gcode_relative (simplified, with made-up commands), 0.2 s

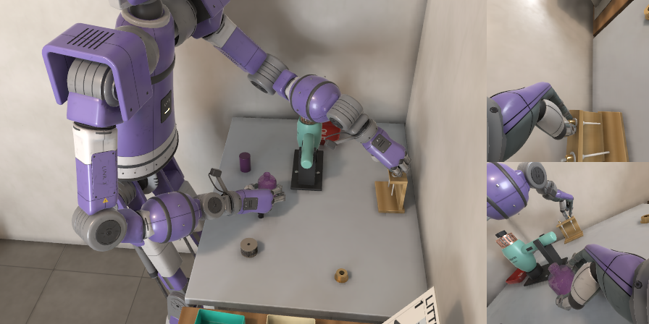R 259 104 44, -9 88 -47, 99 10 0, 48, tips 15 16 124, 24 78 126, 6 79 125, -10 40 65. L 587 194 130, 31 44 -84, -85 52 -4, 3, tips 15 -32 125, 16 -56 127, 6 -43 74, -10 -41 66. Base. Camera 676 -915 1075, -33 69 -65, 92 39 -5

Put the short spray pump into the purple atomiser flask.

T1 G91 G1 X1.4 Y-1.3 Z13.0 A0.0 B0.0 C-0.5 S32.0
T1 M100 (thumb) 1.0 3.4 -1.0
T1 M100 (index) 0.0 -2.3 -1.2
T1 M100 (middle) 0.0 -5.7 -1.2
T1 M100 (ring) 0.0 0.1 -1.2
T2 G91 G1 X0.0 Y0.0 Z0.0 A0.0 B0.0 C0.0 S0.0
T2 M100 (thumb) 1.0 -11.2 -3.6
T2 M100 (index) 1.3 8.3 -4.1
T2 M100 (middle) -0.2 0.1 -3.6
T2 M100 (ring) 0.0 0.1 -3.0
